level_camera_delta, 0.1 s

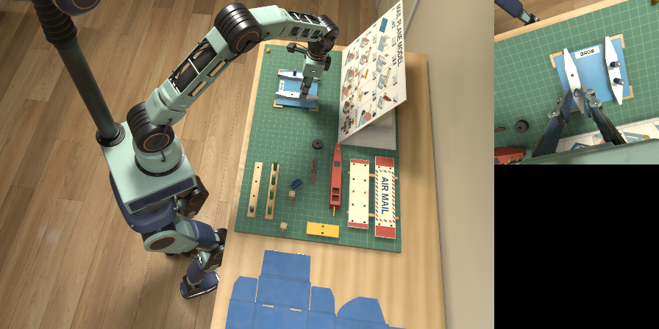R 183 1239 1011, -11 99 2, 14 -1 99, 24. Base. Camera 2176, -1 87 50, 100 1 0

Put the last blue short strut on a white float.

R501495499 B500500500
